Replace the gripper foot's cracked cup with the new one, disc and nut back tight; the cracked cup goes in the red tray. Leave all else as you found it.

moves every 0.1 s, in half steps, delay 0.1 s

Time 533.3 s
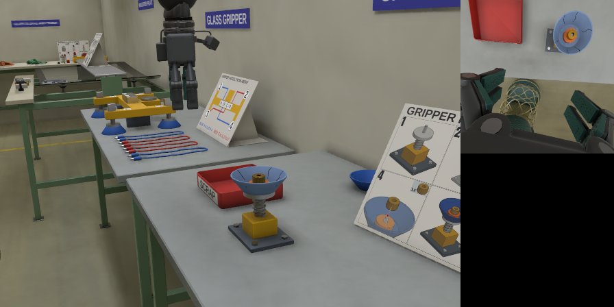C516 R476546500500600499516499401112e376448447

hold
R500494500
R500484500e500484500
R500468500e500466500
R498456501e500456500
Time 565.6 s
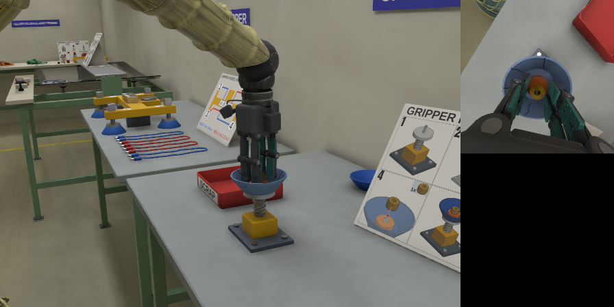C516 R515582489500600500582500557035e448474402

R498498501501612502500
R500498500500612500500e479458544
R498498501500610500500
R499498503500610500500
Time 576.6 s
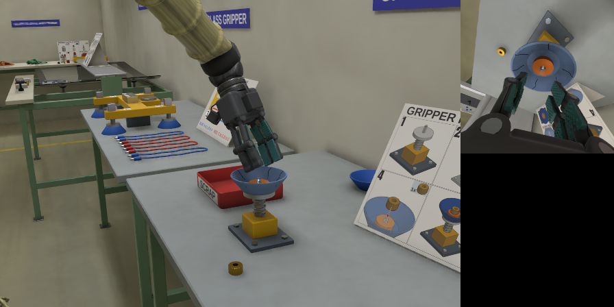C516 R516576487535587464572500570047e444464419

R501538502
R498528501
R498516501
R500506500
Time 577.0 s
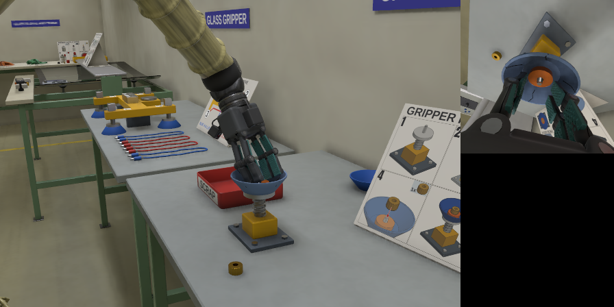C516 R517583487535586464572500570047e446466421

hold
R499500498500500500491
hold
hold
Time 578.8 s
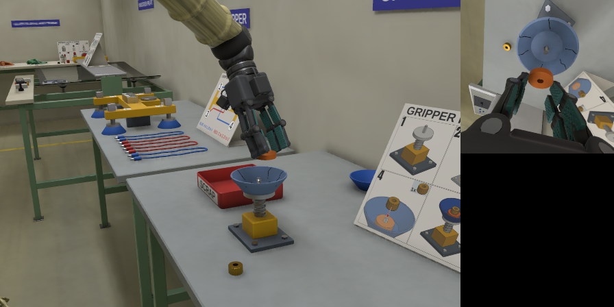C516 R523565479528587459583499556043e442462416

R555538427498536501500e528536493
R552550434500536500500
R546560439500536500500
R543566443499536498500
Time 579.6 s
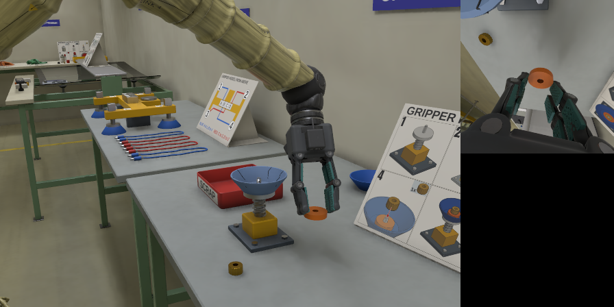C516 R541590454503587451600501508043e455480416

R518590476499528498500e535566512
R512582484499524498500e529558514
R505560493500514500500e519540510
R500538500e511526503
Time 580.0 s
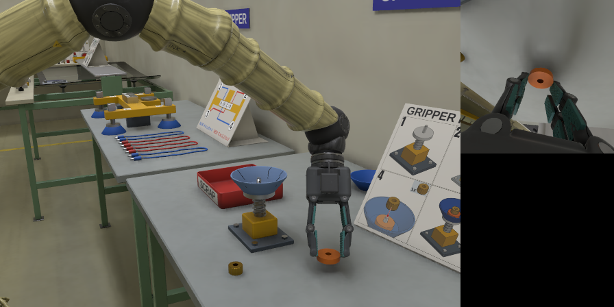C516 R545610449493586450599500487043e464497420

R498514501e503508501
hold
hold
hold
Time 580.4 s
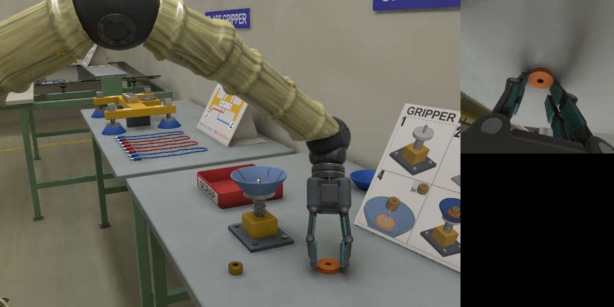C516 R545612449493587450599500487042e464498420

R501500502500500500515
R501498502500500500511
R498498501
hold
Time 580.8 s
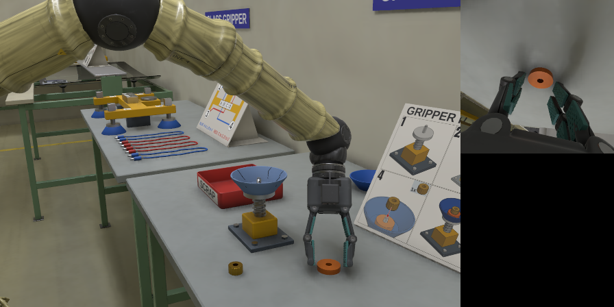C516 R545612449493587450599500487054e464498420

R498496501
R499478498501500497500
R494454497502502496494
R481428495506502490500e470444464
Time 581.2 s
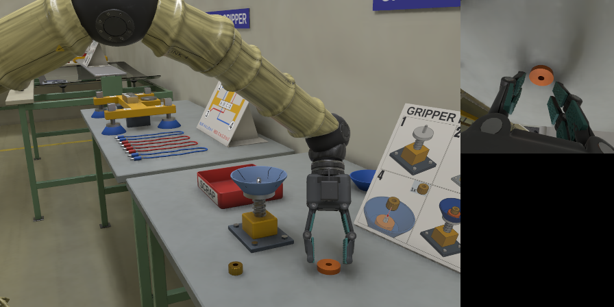C516 R544607449494587451599499487047e462494418

R468416496510502485495e456426447
R454412503511504480500e444414447
R444414516511504480495e440416451
R440420528513502479500e437420458
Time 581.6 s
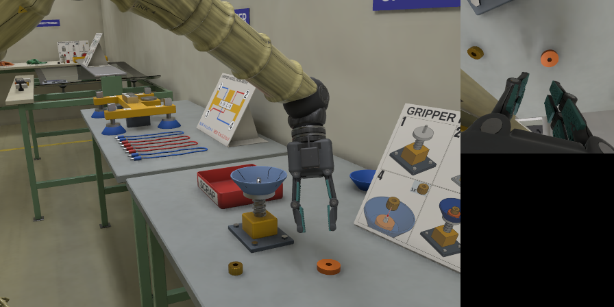C516 R535589450506590458598486484037e451476408

R436426537514502476494e435426463
R431436544513502474500e436430472
R429442550511502475495e439434482
R431450556512500477500
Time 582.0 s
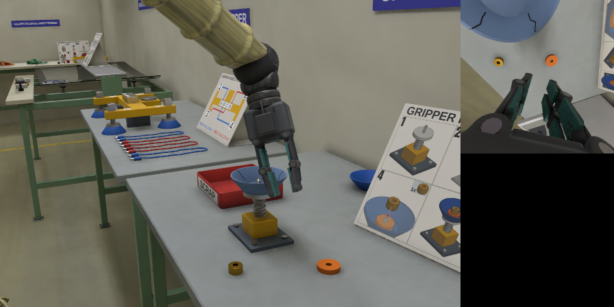C516 R521575459524591467593469481025e437461401

R429456561514500476500
R428464564511498475500e447446512
R429470568511498475500e454452524
R433482575509498476500e461456541
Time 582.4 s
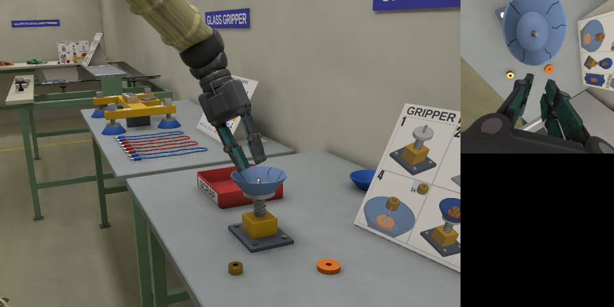C516 R506567472541588475586453479025e425449404

R437494580508496477503e470462556
R450516582507496480500e487476570
R464532578508496482500e502488577
R484540557505496485496e515502567
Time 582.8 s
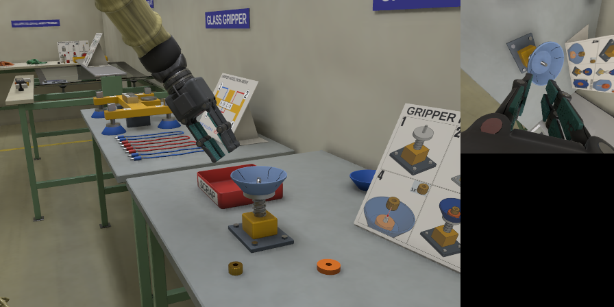C516 R495568487554582480579442478028e421443415

R499538535504498491500
R504524516
hold
hold
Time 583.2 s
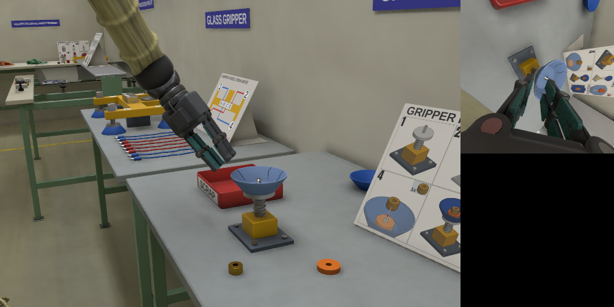C516 R495574494559579483576438478024e425444426

R500498500
hold
hold
hold
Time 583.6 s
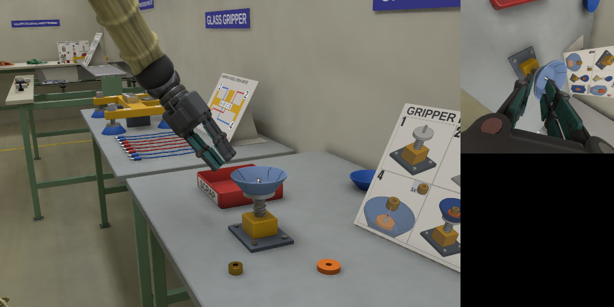C516 R495574494559579483576439478024e425444426

hold
hold
R513516499
R526532497
R529540495
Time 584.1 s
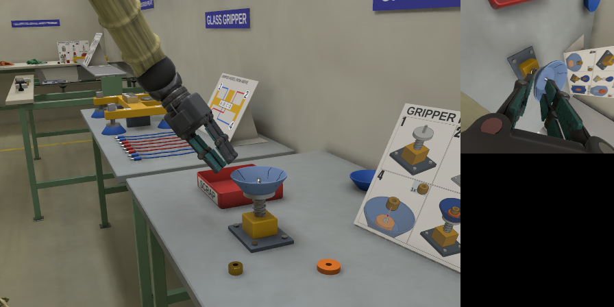C516 R497578494559579483576439478024e427446427

R527536494e527524507
R518526495e522520501
R511516496e514512501
R506508499e505506501
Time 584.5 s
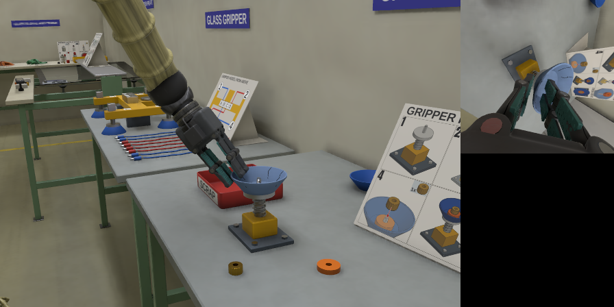C516 R502583493559579483576439478024e431450428

Re501502502
hold
R498498501499500498476
hold
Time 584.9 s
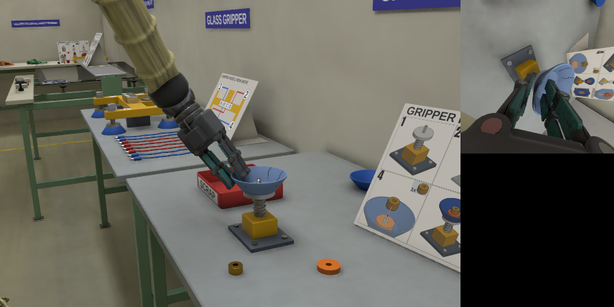C516 R502584493559579483575438478024e432450429

hold
hold
hold
hold
R500476500
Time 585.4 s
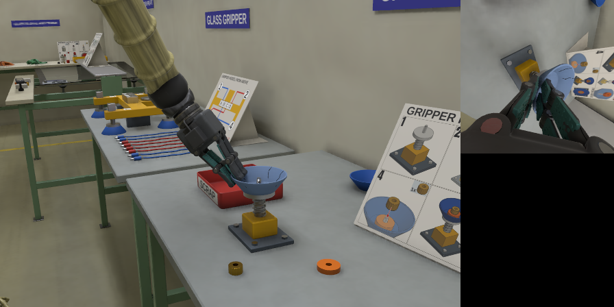C516 R502584493559578483575438478009e432450429

R498454501
R496444509500502500500e476480486
R497450523500506500500
R499466556500514500500
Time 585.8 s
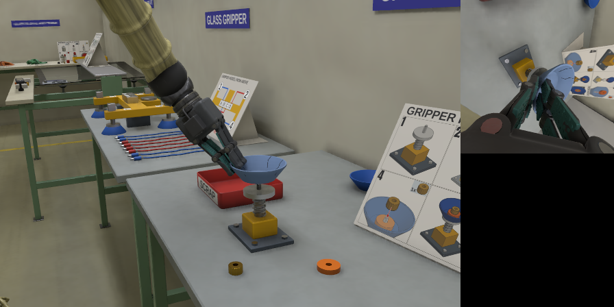C516 R502575494559579482575438477009e427446427

R495484588500520500500e506504587
R492504606500522500500e518518607
R493516608500524500500e520528615
R495524604500526500500e519538618
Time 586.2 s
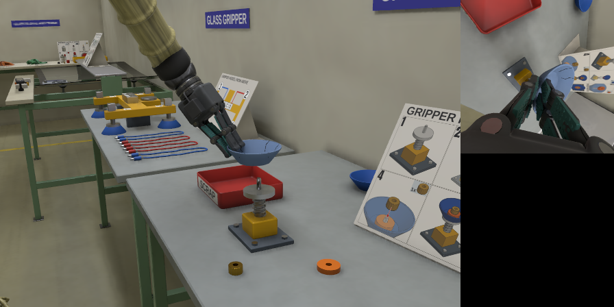C516 R501573512556579474571438466009e430449448

R492530603500526500500e517544615
R492534603501526497500e516550613
R492536603501526497500e515558611
R493540601500526500500e513564608
